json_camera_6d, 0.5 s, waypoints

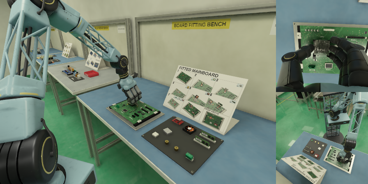R -41 43 1032, 25 79 56, 63 30 -71, 45, tips 0 -36 176, 30 34 178, 0 32 178, -30 32 178. Base. Camera 527, -5 -91 -41
{"arm": {"position": [-0.041, 0.043, 1.032], "rotation": [0.735, -0.531, 0.422, 0.630, 0.304, -0.715], "gripper": 0.045, "thumb": [0.000, -0.036, 0.176], "index": [0.030, 0.034, 0.178], "middle": [0.000, 0.032, 0.178], "ring": [-0.030, 0.032, 0.178]}, "base": [0.000, 0.000, 0.000]}

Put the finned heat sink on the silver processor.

{"arm": {"position": [-0.041, 0.049, 1.035], "rotation": [0.735, -0.531, 0.422, 0.630, 0.304, -0.714], "gripper": 0.031, "thumb": [0.000, -0.024, 0.173], "index": [0.030, 0.026, 0.176], "middle": [0.000, 0.027, 0.176], "ring": [-0.030, 0.027, 0.176]}, "base": [0.000, 0.000, 0.000]}
